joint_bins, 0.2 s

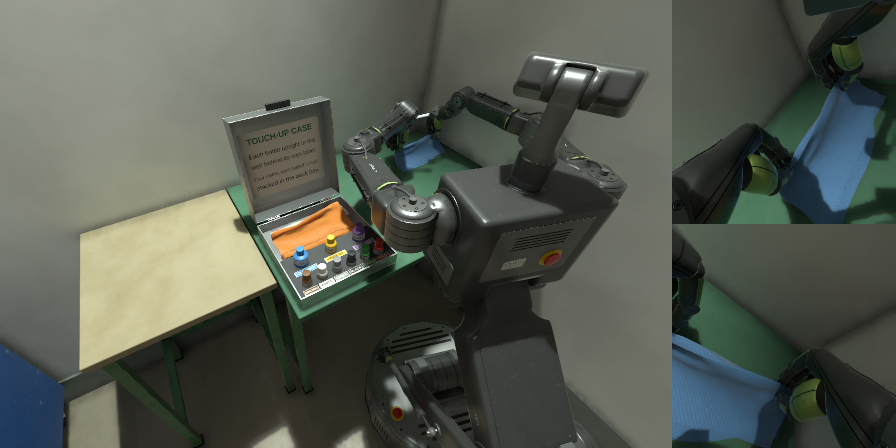R joints 87 22 -82 47 74 -57 11, 720 -189 856, 2 -4 -100, 97 25 1, 0, tips 16 42 122, 21 57 125, 4 57 125, -12 54 122, -28 55 109. L joints 86 7 -82 59 57 -66 52, 656 -22 856, -1 -7 -100, -99 11 0, 0, tips 15 -44 123, 21 -57 125, 4 -55 125, -13 -52 121, -28 -54 109. Torso joints 295. Base. Camera -394 467 1497, 72 -16 -68, -22 -98 -1

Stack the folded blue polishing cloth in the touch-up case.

128 128 128 128 128 128 128 0 128 128 128 128 128 128 128 128 128 128 128 128 128 128 128 128 128 128 129 128 128 128 0 128 128 128 128 129 128 128 128 128 128 128 128 128 128 128 128 128 128 128
